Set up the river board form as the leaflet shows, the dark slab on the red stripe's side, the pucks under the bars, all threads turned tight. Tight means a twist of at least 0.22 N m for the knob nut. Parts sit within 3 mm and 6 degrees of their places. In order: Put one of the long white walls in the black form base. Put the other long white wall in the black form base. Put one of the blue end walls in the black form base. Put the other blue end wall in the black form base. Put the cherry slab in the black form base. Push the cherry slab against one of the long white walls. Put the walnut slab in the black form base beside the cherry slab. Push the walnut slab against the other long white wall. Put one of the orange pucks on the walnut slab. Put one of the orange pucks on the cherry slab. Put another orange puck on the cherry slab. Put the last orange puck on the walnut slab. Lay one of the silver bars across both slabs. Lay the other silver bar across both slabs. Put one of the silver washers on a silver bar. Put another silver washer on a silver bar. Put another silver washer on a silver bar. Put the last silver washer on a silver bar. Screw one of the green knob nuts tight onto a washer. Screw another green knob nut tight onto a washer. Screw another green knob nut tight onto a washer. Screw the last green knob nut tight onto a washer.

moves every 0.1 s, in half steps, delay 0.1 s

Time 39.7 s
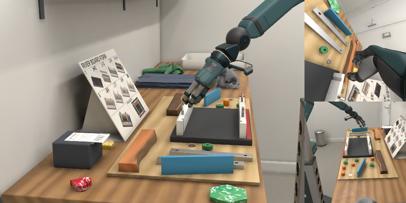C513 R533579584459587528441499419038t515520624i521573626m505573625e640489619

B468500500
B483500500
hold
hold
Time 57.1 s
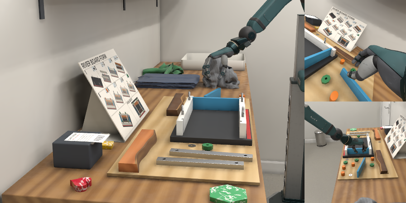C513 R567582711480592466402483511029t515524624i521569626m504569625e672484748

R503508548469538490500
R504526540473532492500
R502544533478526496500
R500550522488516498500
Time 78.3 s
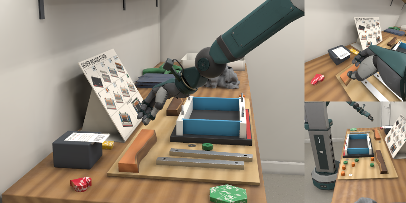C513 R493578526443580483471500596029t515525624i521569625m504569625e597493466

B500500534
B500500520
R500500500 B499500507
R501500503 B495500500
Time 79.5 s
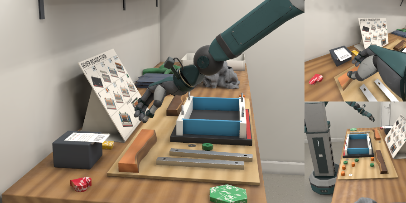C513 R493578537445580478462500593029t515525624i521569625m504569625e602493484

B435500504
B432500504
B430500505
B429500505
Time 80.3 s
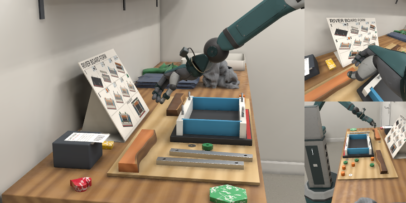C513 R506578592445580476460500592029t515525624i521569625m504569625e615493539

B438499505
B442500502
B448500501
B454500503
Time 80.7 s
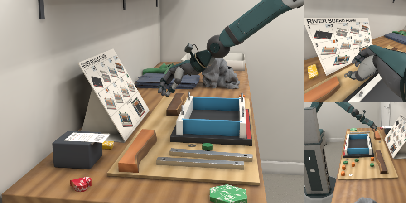C513 R512578616445580476459500591029t515525624i521569625m504569625e621493565

B461500503
B468500502
B476500501
B484500501
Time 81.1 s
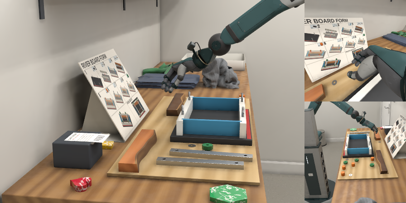C513 R514578630445580475458500591029t515525624i521569625m504569625e625493582

B492500500
hold
hold
hold
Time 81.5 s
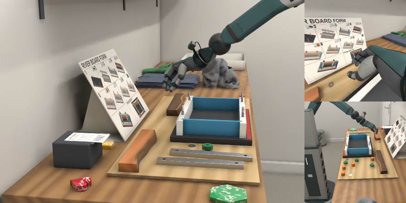C513 R515578632446580475458500591029t515525624i521569625m504569625e626493586

hold
R490504481503492497500t500491500i500509500m500509500
R478508457507484492500t500483500i500517500m500516500
R463514434511474487500t500485500i500515500
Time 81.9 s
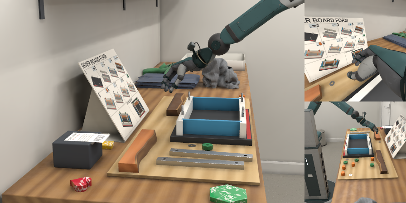C513 R514579630448581475454499589038t515521624i521573625m504573626e625494586

R455520416515466484500
R447522403517462483500
R446522396517460483500m500501500
R448522390517458483500
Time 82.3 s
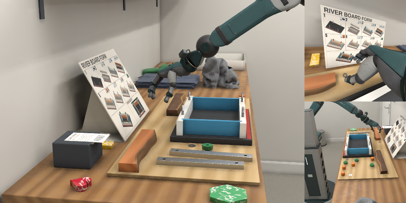C513 R504583612465590473433496574061t515509624i521585625m504585626e619497582

R453522388518458486500
R458522385518458486500
R464522386518458487500
R469520392517460489500
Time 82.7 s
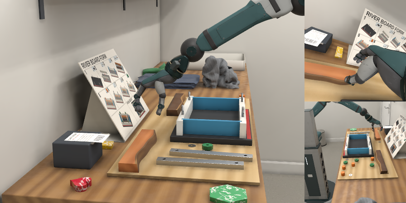C513 R496589588484596478413497549062t515508624i521585625m504585626e611503576

R473520402514464490500
R478524417512470492500
R483530432509476493500
R488536453506484496500
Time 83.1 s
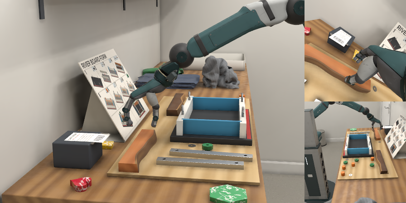C513 R491594570496599486403499525062t515508624i521585625m504585626e604509569

R494536472503490499500
R498522489
R500508496
hold
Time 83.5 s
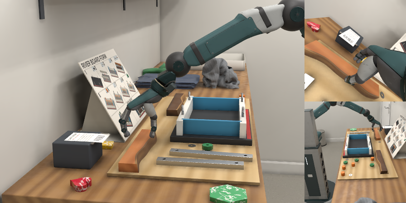C513 R489600565498599488402500519062t515508624i521585625m504585626e601513566

R500500500500500500500
R500502500
R501514498
R499528497
R499532497499500502500
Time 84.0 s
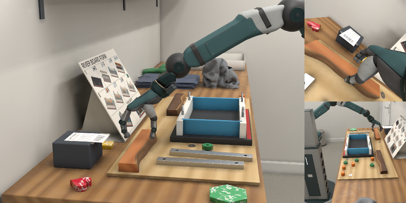C513 R490601564498599488402500519062t515508624i521585625m504585626e600514566

R500530500
R500526500
R500520500
R500510500
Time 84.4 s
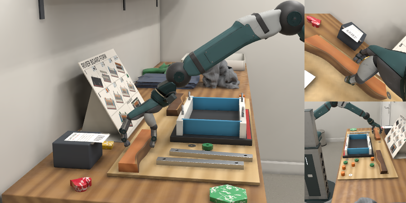C513 R489608564497599488402500519062t515508624i521585625m504585626e598516566

hold
R500500500
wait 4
R501500498
hold
hold
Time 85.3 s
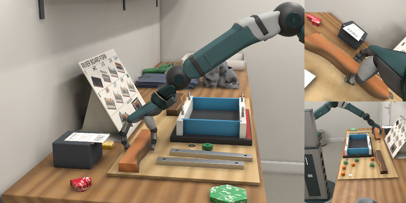C513 R489609564497599488402500519062t515508624i521585625m504585626e598517566

hold
Rt500506500i500494500m500495500
hold
Rt500506500m500495500
Rt500504500i500495500m500495500
Rt500504500i500495500m500495500
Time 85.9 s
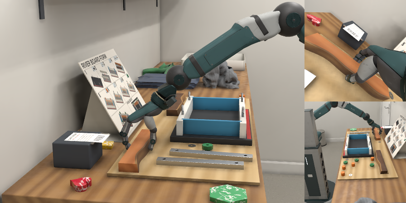C513 R489609564497599488402500519052t515514624i521580625m504580626e598517566

Rt500504500i500495500m500495500
Rt500504500i500500501m500495500
Rt500505499i500496499m500497499
Rt501520496i499486497m500493498
Rt503534490i499477494m500488496
R502488501t503538488i499475493m500486496
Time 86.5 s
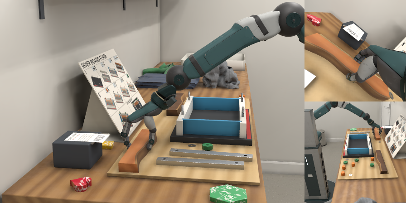C513 R489609564497599488402500519043t515518624i521575625m504576625e598517566

R502466501t504539487i499474492m500485495
R502440501i499474492m500485495
R503420503t504539486
R512416509502500501500
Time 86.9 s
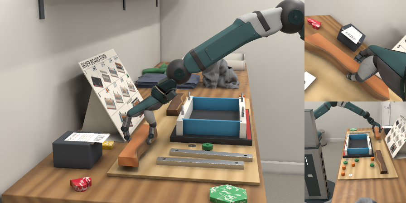C513 R490603564497599488402500519041t515519624i520574625m504574625e600514566

R525424514503498499500
R542436525505498498500
R561450536505500498500
R576460546507500498500
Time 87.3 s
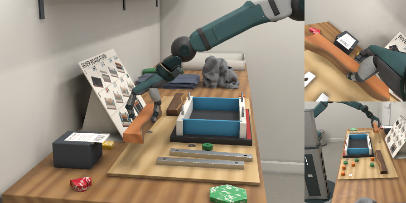C513 R495587567498599490402499518040t515519624i520574625m504574625e608504567

R586468550507500498500
R589472553507500498500
R589472553508500497500
R586472554508500497500
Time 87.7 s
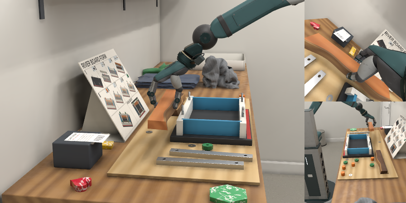C513 R512580577498600495402499518040t515519624i520574625m504574625e623492569

R581476550508502497500
R573478545506502496500
R563480541506502496500
R555484536505502498500
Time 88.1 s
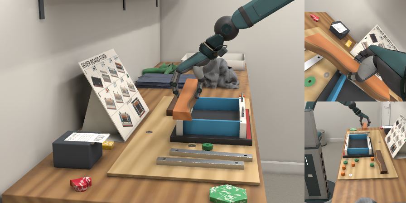C513 R530575588499600500402499519040t515519624i520574625m504574625e637484570

R546486531503502497500t502539486m501486496
R532490523503502497500
R515496512
hold
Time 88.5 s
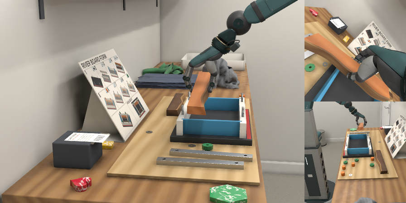C513 R539572594500600503402500521040t515519624i520574625m504575625e646482570

hold
hold
B499500500
B491500500
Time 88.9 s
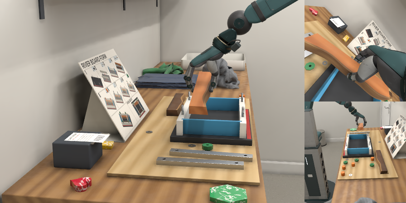C513 R540572594501600503402500521040t514519624i520574625m504575625e646482570

B478500500
B463500500
B451500500
B445500500
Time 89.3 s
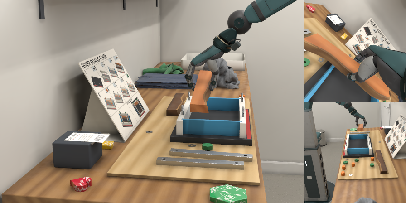C513 R542572603501600503402500521040t514519624i520574625m504575625e648482579

B445500500
B449500500
B458500499
B471500499
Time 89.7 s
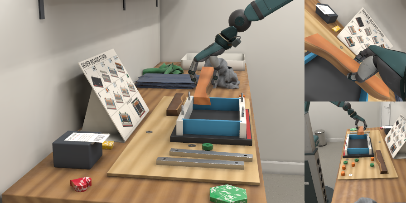C513 R547572626501600503402500521040t514519624i520574625m504575625e652482602

B487500500
hold
hold
hold
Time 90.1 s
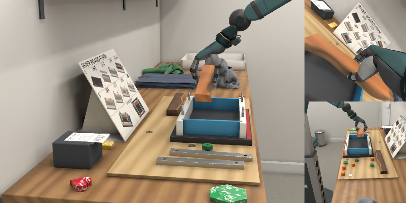C513 R548572633501600503402500521040t514519624i520574625m504575625e654482609

hold
hold
hold
hold
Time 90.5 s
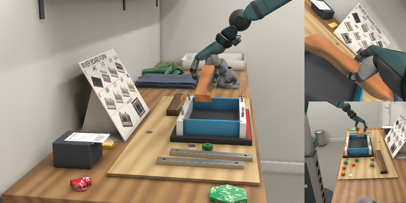C513 R548572633501600503402500521040t514519624i520574625m504575625e654482609

R501514496
R501530492499500497500
R502538490
R502540490499498497500
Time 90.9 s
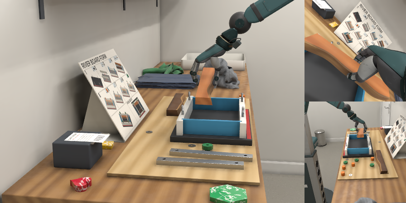C513 R548575632501600503402501521040t514519624i520574625m504575625e653482609

R501536492
R500528494
R501516496499500497500
hold
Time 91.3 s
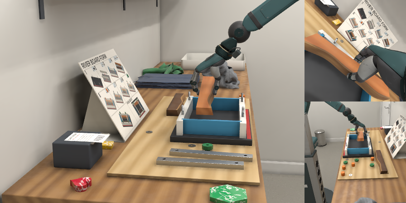C513 R548583631503600502402502520040t514519624i520574625m504575625e649483610

R500498500500500500500
hold
R502500501
R502512501
R500524500
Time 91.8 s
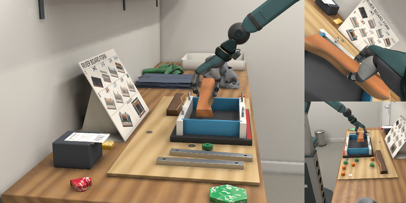C513 R549584630503600502402503520040t514519624i520574625m504575625e648483610

R500532500
R500534500
R500532500
R500532500
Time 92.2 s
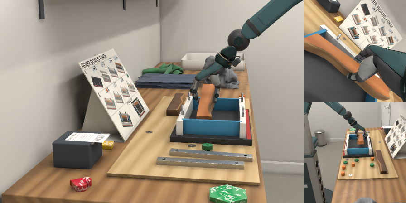C513 R549590630503600502402503520040t514519624i520574625m504575625e645485611

R500528500
R502520501
R502510501
hold
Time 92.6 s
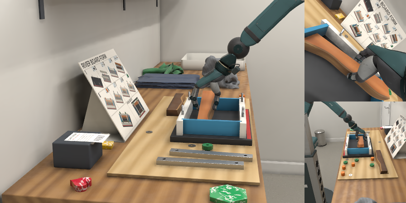C513 R549597630504600502402503520040t514519624i520574625m504575625e642487611

hold
hold
R500500500
R500504500
R500508500
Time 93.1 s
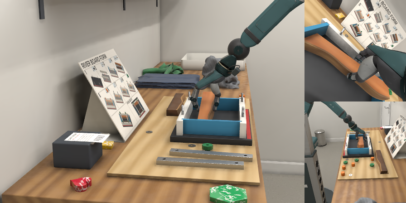C513 R549597630503600502402503520040t514519624i520574625m504575625e641487612

R500508500
R500510500t504539485m500486496
R500510500
R502510501
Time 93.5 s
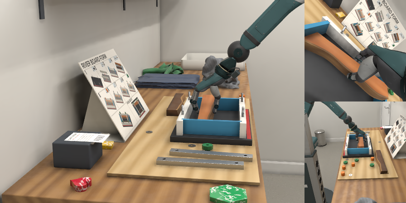C513 R549600630503600502402503520040t514519624i520574625m504575625e640487612

R502510501
R501510503
R499510502
R501510503
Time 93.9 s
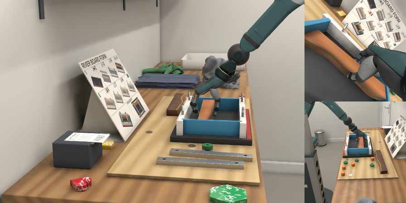C513 R549602630503600502402503520040t514519624i520574625m503575625e638488612

R502510501
R501506503
R501502503
hold
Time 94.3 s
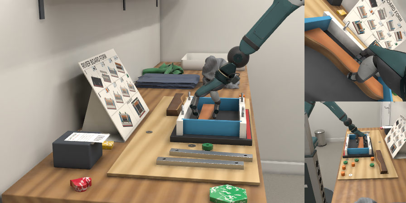C513 R549604630503600502402503520040t514519624i520574625m503575625e637489612

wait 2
R501500503502500501500
R500500504
hold
R500500504
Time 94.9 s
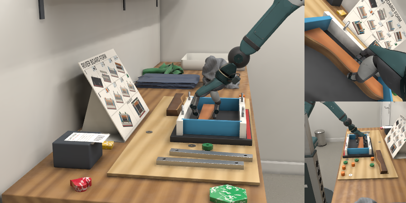C513 R549604630503600502402502520040t514519624i520574625m503575626e637489612

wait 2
Rt502521495i501487497m500493498
Rt500501500i500499500m500499500
Rt500498500i500502500m500502500
Rt500496500i499504500m500504500
R501502503t500492499i500508500m500508499
Rt500492500i501508500
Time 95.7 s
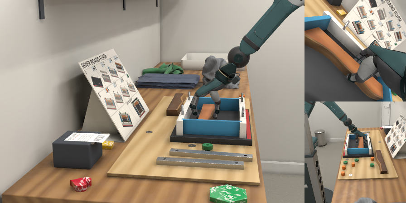C513 R549604631503600502402502520047t515516624i520578625m503578626e637489613

Rt500496500i501503500m501502500
Rt500500501i501499500
R500498500500500504500t501502500
R504498501502500511500
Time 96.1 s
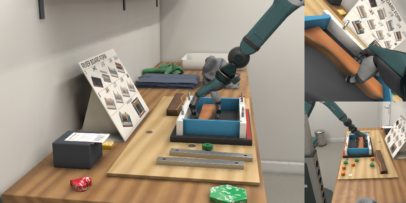C513 R549604631502600502402502520057t515510624i521582625m504582625e637489613

R507496505505500519500
R509494505508500529500t500501500
R510492502508502535500
R511492500509500538500
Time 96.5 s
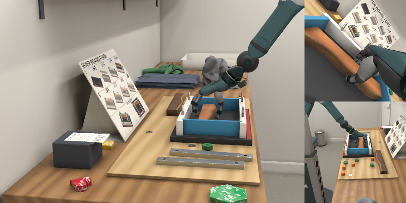C513 R549603632485599507403484520055t515512624i521581625m504581625e639488612

R510494497508500535500
R510494497508500531500
R509496499507500526500
R507496498506500524500
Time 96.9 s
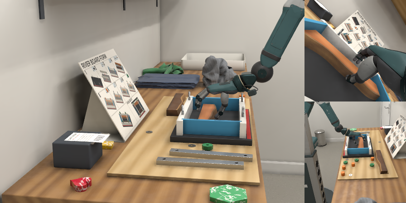C513 R551601632462591513410460519054t515512624i521581625m504581625e640487612

R505498498504500519500
R503500499503500514500
R503500499503500510500
hold
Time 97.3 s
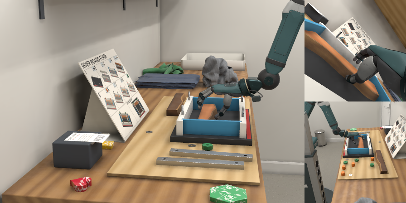C513 R551600632450585516416448517054t515512624i521581625m504581625e637489613

R500500500499500502500
hold
hold
R498500499t500511500i500489500m500489500
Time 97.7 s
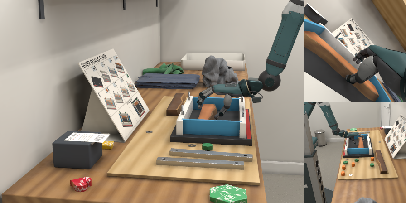C513 R551600632449584516417447518054t515512624i521581625m504581625e636490613

R496502500t500510500i500494500m500497500
R491502501t500504500m500496500
R489502502t500497500i500496500m500495500
R489502502t500505499m500496499
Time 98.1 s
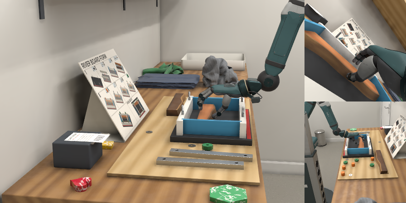C513 R550601632449585516417447518043t515518624i521575625m504576626e635490614

R489502502m500497499
R489502502t501508499i500497499m500499499
R489502502t501506500m500498500
R489500502t501505500i500498500
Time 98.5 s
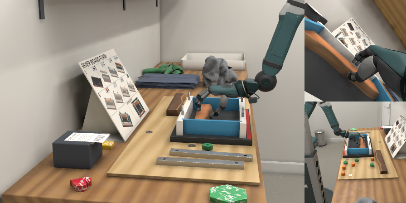C513 R548601632449585516417447517035t515521624i521570625m504572625e634491614

R489502502i500499500m500498500
R489502502t500505499i500498500m500498500
R489502502t500505499i500498500m500498500
R489502502i500498500m500498500
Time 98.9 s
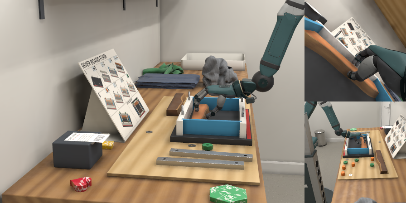C513 R546601633449585515417447517029t515524624i521568625m504569625e633492614

R489502500t500499501i500503501m500502501
R489502500
R489502502t500497501
R490502503
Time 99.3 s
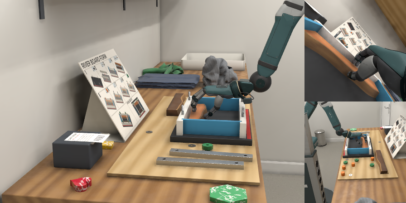C513 R543601633449585515417447517032t515523624i521570625m504570626e632492614

hold
R498502499
Rt501502500
hold
R497502501t501503500
R495502502
